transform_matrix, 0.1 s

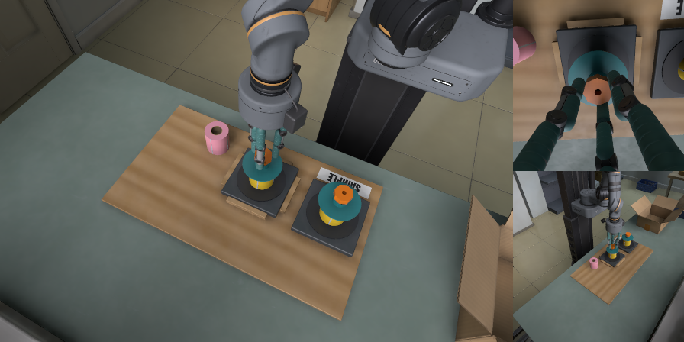R 416 -166 132, 0 0 -100, -64 77 0, 35. Camera 774 -25 687, -48 -21 -85, -44 90 3
matrix: -0.770 -0.637 0.002 0.416 -0.637 0.770 -0.001 -0.166 -0.001 -0.002 -1.000 0.132; gripper: 0.035

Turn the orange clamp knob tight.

matrix: -0.978 -0.210 0.008 0.418 -0.210 0.978 0.003 -0.167 -0.009 0.001 -1.000 0.133; gripper: 0.000
